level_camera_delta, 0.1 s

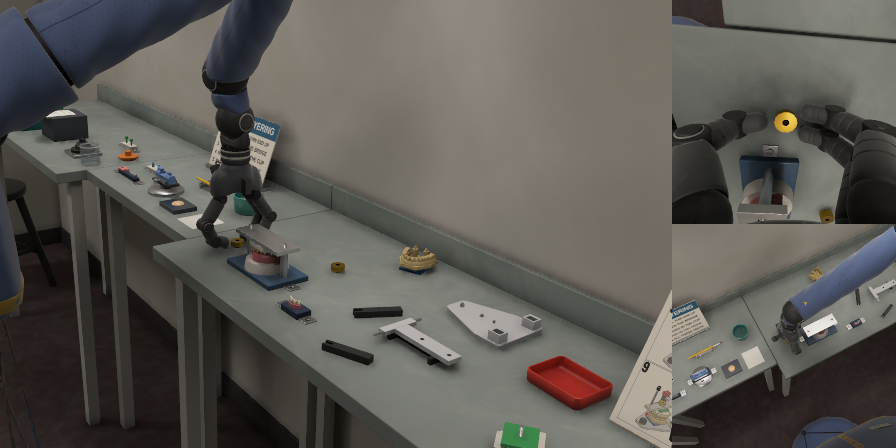R -185 587 1483, 1 100 0, 80 -1 61, 36, tips 0 -30 158, 15 28 160, -15 28 160. Camera 1413, 1 34 94, 100 -4 0

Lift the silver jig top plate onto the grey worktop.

R500500500500500500502t500499500i500502500m500501500
